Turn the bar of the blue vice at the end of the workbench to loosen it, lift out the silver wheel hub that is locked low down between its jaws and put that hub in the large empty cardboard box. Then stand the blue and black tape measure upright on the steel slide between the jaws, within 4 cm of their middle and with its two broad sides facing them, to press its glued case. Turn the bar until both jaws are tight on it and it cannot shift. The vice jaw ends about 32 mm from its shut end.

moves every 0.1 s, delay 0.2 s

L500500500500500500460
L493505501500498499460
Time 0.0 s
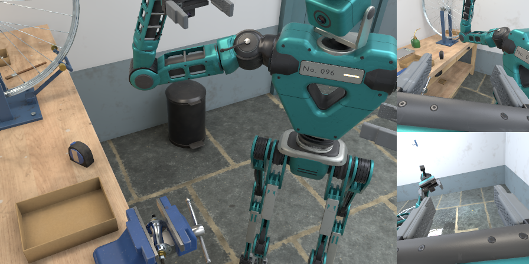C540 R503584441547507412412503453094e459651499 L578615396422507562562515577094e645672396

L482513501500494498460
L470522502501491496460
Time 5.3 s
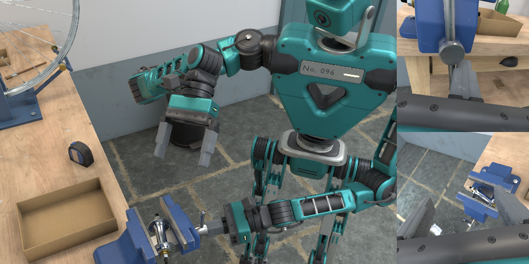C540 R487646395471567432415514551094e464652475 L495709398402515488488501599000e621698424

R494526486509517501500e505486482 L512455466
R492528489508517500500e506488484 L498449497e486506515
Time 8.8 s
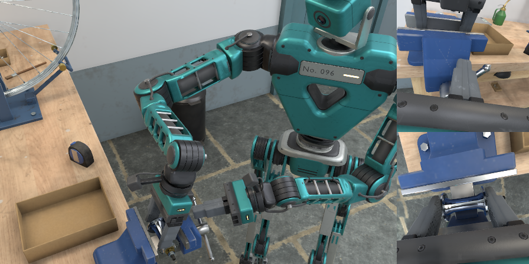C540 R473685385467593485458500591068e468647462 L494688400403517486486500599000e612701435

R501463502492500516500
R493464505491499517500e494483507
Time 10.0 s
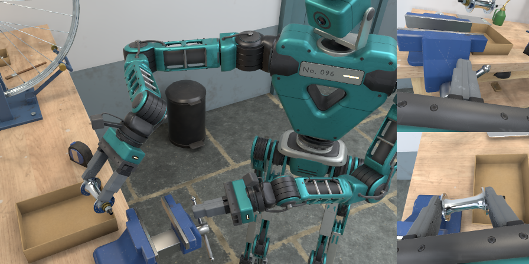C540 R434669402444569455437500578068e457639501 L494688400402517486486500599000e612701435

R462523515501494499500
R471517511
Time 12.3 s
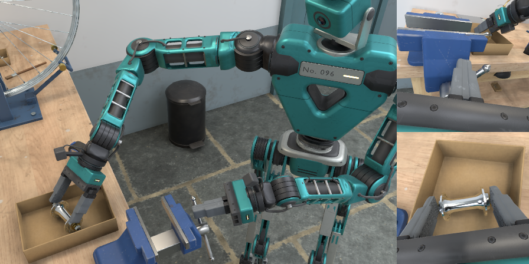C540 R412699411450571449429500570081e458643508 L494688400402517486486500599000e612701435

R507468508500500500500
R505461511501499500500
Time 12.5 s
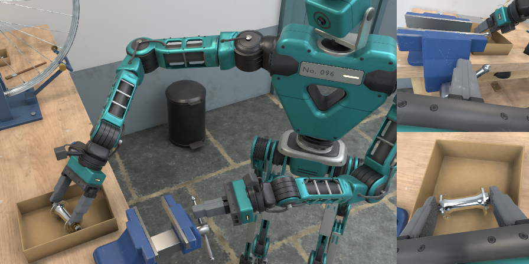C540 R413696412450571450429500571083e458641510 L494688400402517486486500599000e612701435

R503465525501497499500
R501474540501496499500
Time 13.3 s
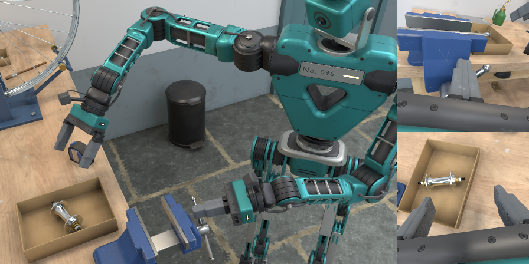C540 R414679444458575448422500562094e469628541 L494688400402517486486500599000e612701435

R497515549507495495500e516494520
R498515543507495496500e512497514
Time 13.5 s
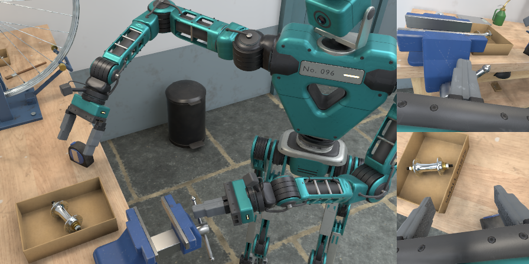C540 R413680456463578449419500559094e473626547 L494688400402517486486500599000e612700435

R498512533506496497500e508499509
R499508522504498497500e505501506
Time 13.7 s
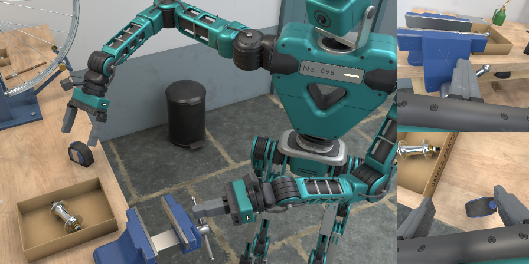C540 R413684466468582452417500556094e476626550 L494688400402517486486500599000e612701435

R500505511
hold
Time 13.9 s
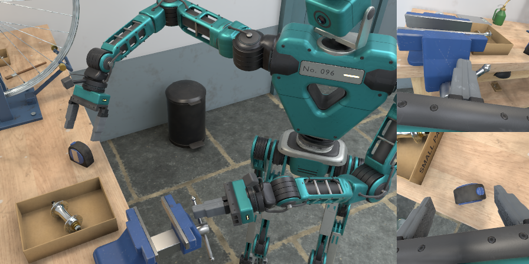C540 R413686473471584454416500554094e478626552 L494688400402517486486500599000e612700435

hold
hold
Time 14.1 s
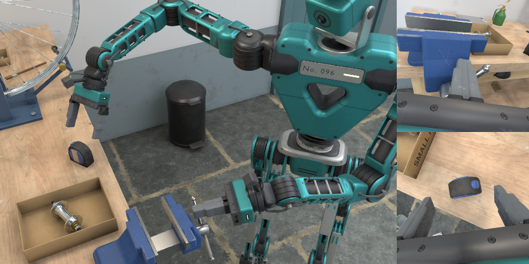C540 R413687475472585455415500553094e478626552 L494688400402517486486500599000e612700435

R497507496505499498500
R495514493509499495500
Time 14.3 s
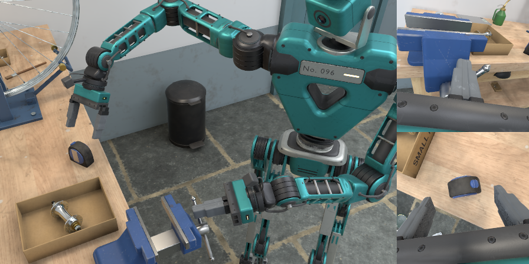C540 R413687475472585455415500553094e478626552 L494688400402517486486500599000e612700435

R493520490511499493500
R493522490511499493500
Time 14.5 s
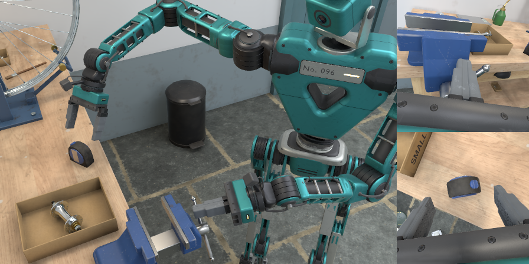C540 R412690473475589461415500553094e474626548 L494688400402517486486500599000e612700435

R494522490507499496500
R495522492503500499500
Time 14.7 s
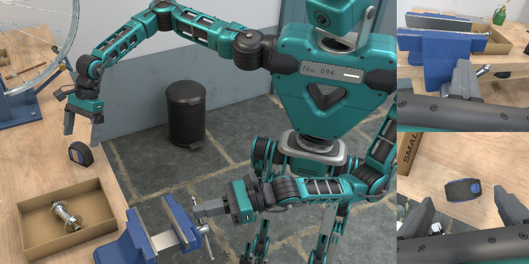C540 R410695471481593468415500552094e469628541 L494688400402517486486500599000e612700435

R496520494501500500500
R497517495500500500460
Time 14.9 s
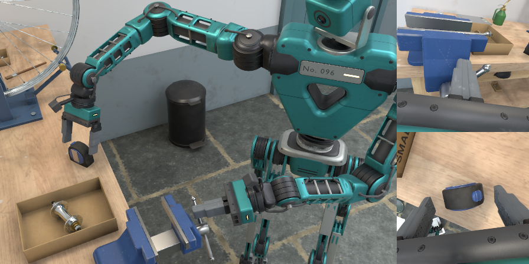C540 R409700469482594470414500552094e467629538 L494688400403517486486500599000e612700435

R498510497500500500460
R499504498500500500460
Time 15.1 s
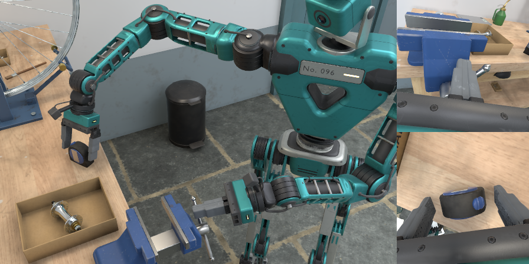C540 R408704468482594471414500552094e466630536 L494688400403517486486500599000e612700435

R500501500500500500460
R500501500500500500460
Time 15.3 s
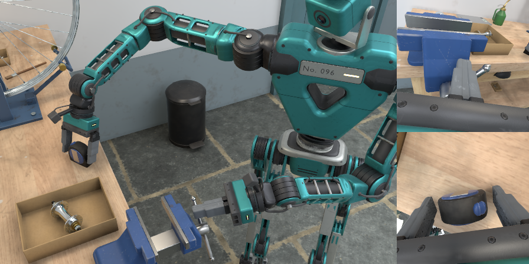C540 R408705467482594471414500552081e465630535 L494688400402517486486500599000e612700435

R500500500500500500460
R500500500500500500490
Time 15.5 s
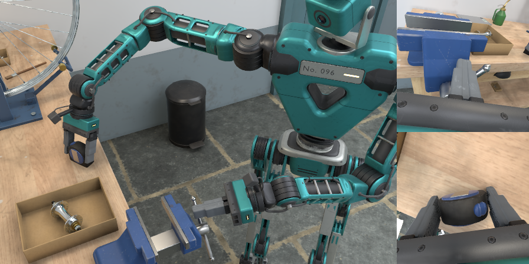C540 R408705467482594471414500552071e465630535 L494688400402517486486500599000e612700435

R500500500500500500490
R500500500500500500490
hold
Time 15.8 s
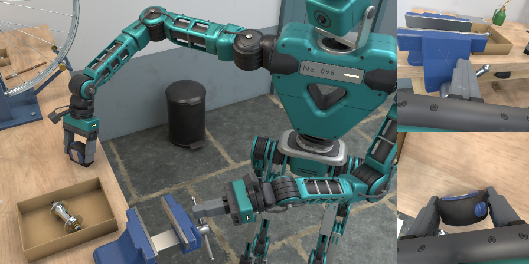C540 R408705467483594471414500552071e465630535 L494688400402517486486500599000e612700435

hold
R500488500499501501500
R500475500497502502500
R501462497492504506500
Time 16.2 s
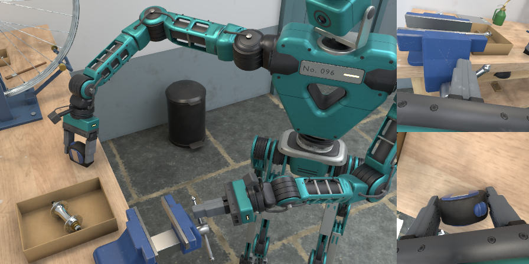C540 R408703467482594470415500552071e466630535 L494688400402517486486500599000e612700435

R505456492487507509500e516492525
R515458479486510510500e515494522
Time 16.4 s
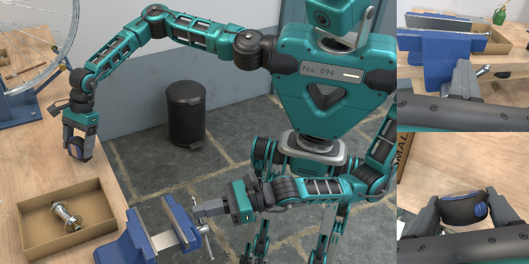C540 R408695467477591466416499555071e468628539 L494688400402517486486500599000e612700435

R526465466487511510500e508496511
R533473458490511509500
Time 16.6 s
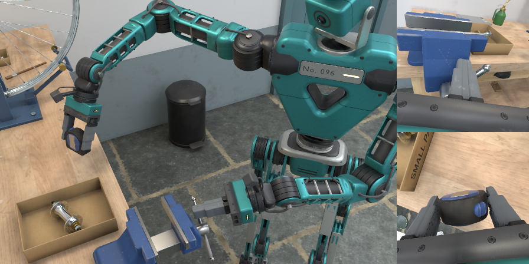C540 R411686463467585459421499561071e472627544 L494688400403517486486500599000e612701435

R535478456491510507500
R535482455493510506500
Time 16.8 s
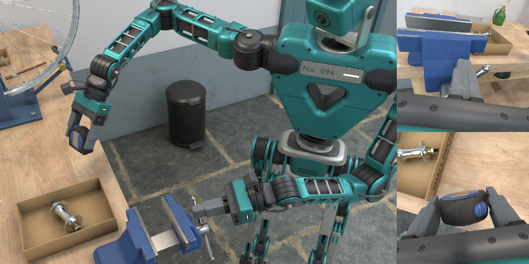C540 R418680454458579456426498567071e472626545 L494687400402517486486500599000e612700435

R535483456494510505500
R535484456495510504500
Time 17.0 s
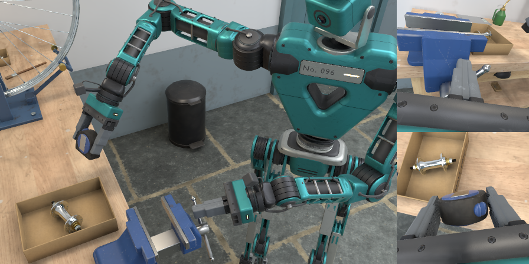C540 R426676444451574455431498572071e469628540 L494688400402517486486500599000e612700435

R536486456496510503500
R536488455497509502500
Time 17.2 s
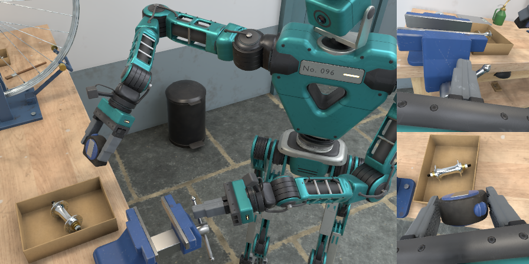C540 R433673434445571456437499577071e464631532 L494688400403517486486500599000e612700435

R537490454498508501500
R536492455500508499500
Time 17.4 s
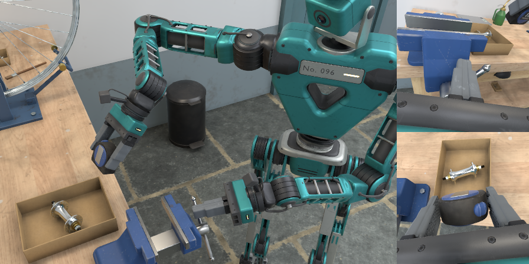C540 R441670424441569458442500582071e459635519 L494688400403517486486500599000e612700435

R537493455501508498500e499511426
R538496455503507496500e507507427
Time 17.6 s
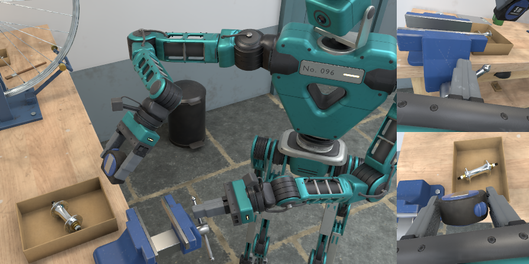C540 R449668414439569462448500585071e457640503 L494688400403517486486500599000e612700435

R538498455503506494500e514506431
R537502457504504492500e518504440
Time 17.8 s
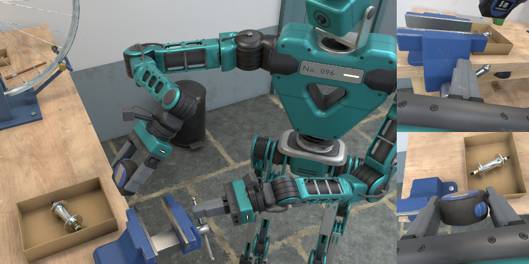C540 R457667404439572467453500588071e458641487 L494688400403517486486500599000e612700435

R534502461504502492500
R526502471503501493500
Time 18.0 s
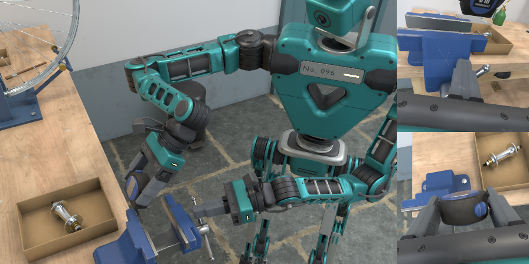C540 R465668394442576472456500590071e462642473 L494688400403517486486500599000e612701435

R518502480502501495500
R508501491501500497500
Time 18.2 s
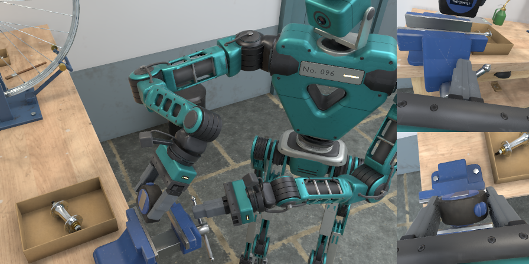C540 R471668387446580474457500590071e466642464 L494688400402517486486500599000e612701435

hold
R500499500500500500500
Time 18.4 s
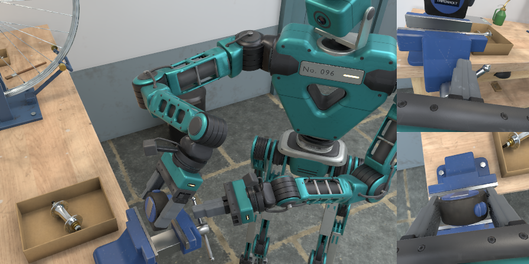C540 R473669385448582476458500591071e468642461 L494688400402517486486500599000e612701435

hold
hold
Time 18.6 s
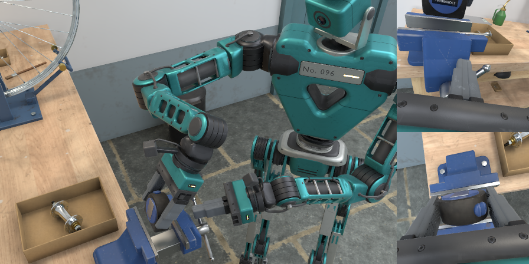C540 R473669385448582476457500591071e468642461 L494688400402517486486500599000e612701435

R500506501502500496500
R500513501504500492500
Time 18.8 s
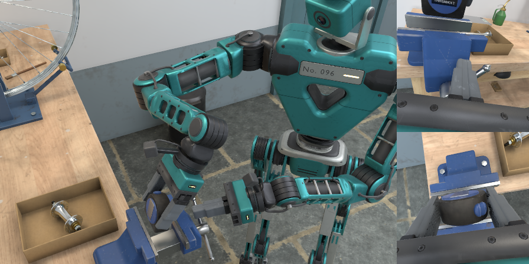C540 R473669385448582476458500591071e468642461 L494688400402517486486500599000e612701435

R500517501505500489500
R501519500506500487500
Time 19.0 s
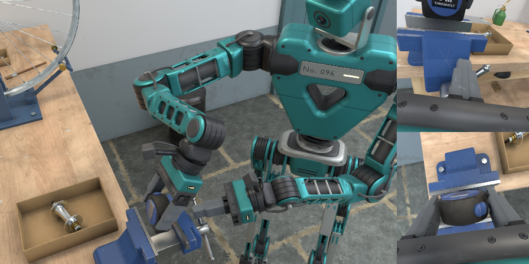C540 R473672385453586478458500591071e468643461 L494688400402517486486500599000e612701435

R501523501505500489500
R502526501504500492500
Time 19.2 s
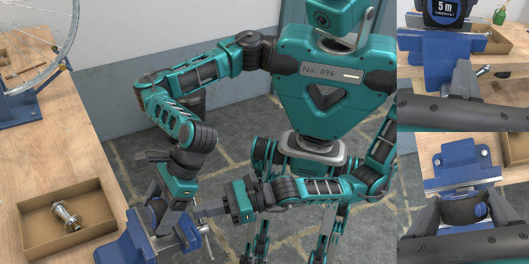C540 R473676385462591482458500591071e469644461 L494688400402517486486500599000e612701435

R501523500502500496500
R500518500
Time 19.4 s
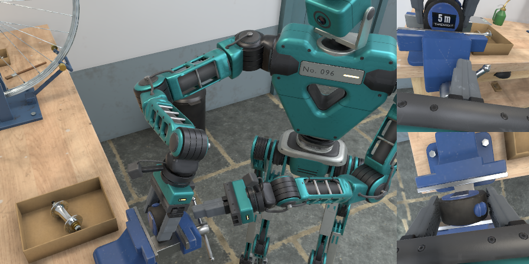C540 R474682385468594485458500591071e469647461 L494688400403517486486500599000e612701435

R500513500
R500510500500500500515
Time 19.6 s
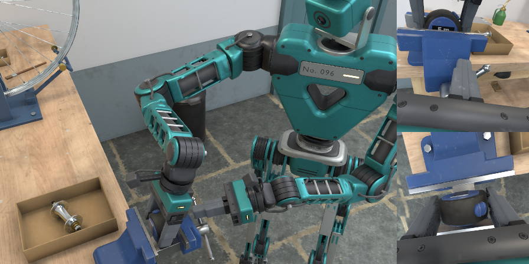C540 R474686385469594486458500591071e469649462 L494688400402517486486500599000e612701435

R500505500
hold
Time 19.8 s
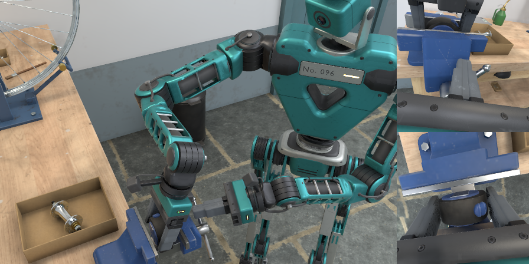C540 R474689385469594486458500591071e469650462 L494688400402517486486500599000e612701435

hold
hold
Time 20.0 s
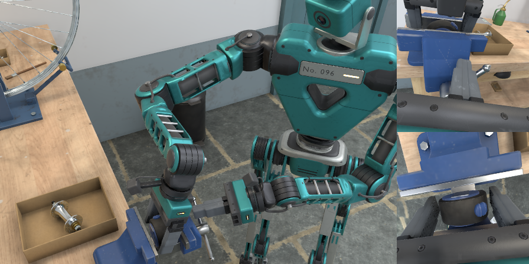C540 R474689385469594486458500591086e469650462 L494688400402517486486500599000e612701435

hold
R500491500 L508498487500501496500
R500480500 L517499474501503492500e506491479
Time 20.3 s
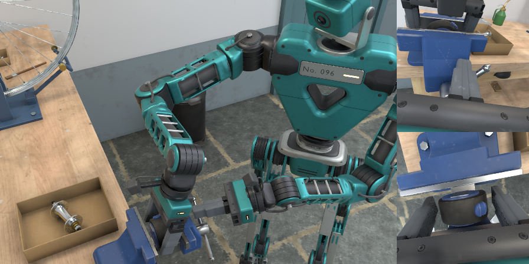C540 R474689385469594486458500591086e469650462 L494688400402517486486500599000e612701435

R502474500 L520511466501503494500e509493482
R502474501499499501500 L517525466e513496485
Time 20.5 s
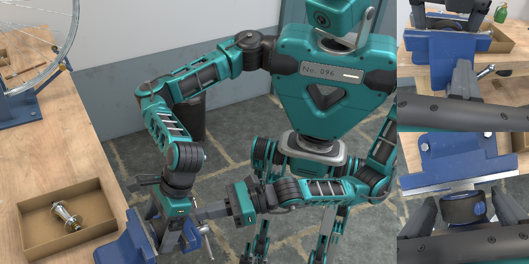C540 R474685385469594486458500591086e469648462 L497687395403523488488500599000e614699430

R501484501 L509520478e515496482
L503506492e514493480
